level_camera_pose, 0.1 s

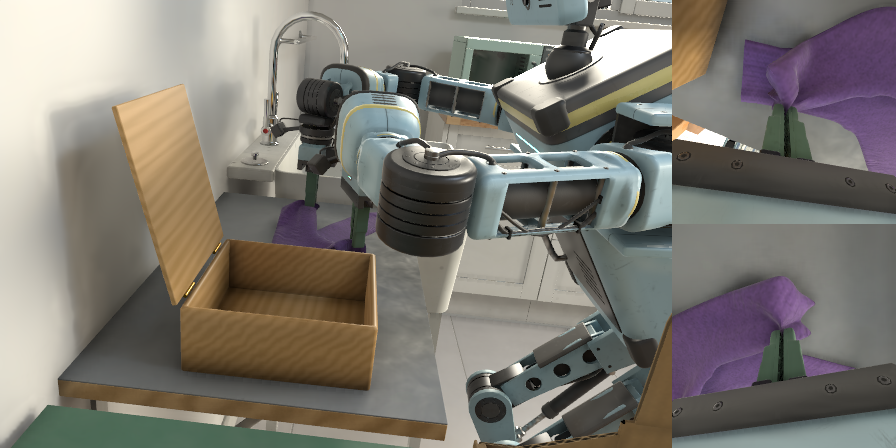R -21 352 1082, -1 100 -2, 15 2 99, 2. L 66 340 856, 0 100 0, -24 0 97, 3. Base. Camera 404, 3 35 94, 100 -9 0
R495588521499600498515502599002 L517585464500600500476500597003 B500500500

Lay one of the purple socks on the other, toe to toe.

R496582522499600499530502595001 L511578465500600501477499597000
